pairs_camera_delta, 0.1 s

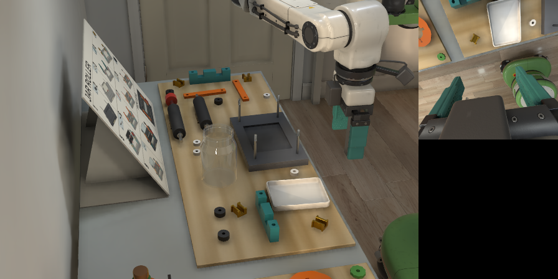R 260 -4 1116, 3 84 54, -8 -53 84, 94. Base. Camera 796, -3 -84 -54

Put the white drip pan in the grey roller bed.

position x=-25 y=+29 z=+42 | base forward=+0 left=+0 turn_left=+0.0
